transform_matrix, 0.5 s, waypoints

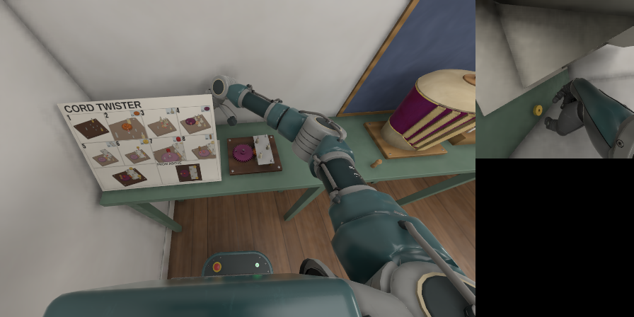R 626 149 842, 42 25 -87, -48 88 2, 20, tips 15 22 124, 16 71 125, 6 43 74, -10 40 66, -22 39 60. Base. Camera 124 -4 1361, 53 -2 -85, -4 -100 0
matrix: -0.769 -0.481 0.421 0.626 -0.413 0.876 0.247 0.149 -0.488 0.016 -0.873 0.842; gripper: 0.020; thumb: 0.015 0.022 0.124; index: 0.016 0.071 0.125; middle: 0.006 0.043 0.074; ring: -0.010 0.040 0.066; little: -0.022 0.039 0.060
base: 0.000 0.000 0.000

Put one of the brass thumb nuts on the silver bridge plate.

matrix: -0.763 -0.484 0.428 0.631 -0.417 0.875 0.247 0.157 -0.494 0.010 -0.870 0.833; gripper: 0.022; thumb: 0.015 0.021 0.124; index: 0.015 0.073 0.126; little: -0.021 0.038 0.059
base: 0.000 -0.001 0.000
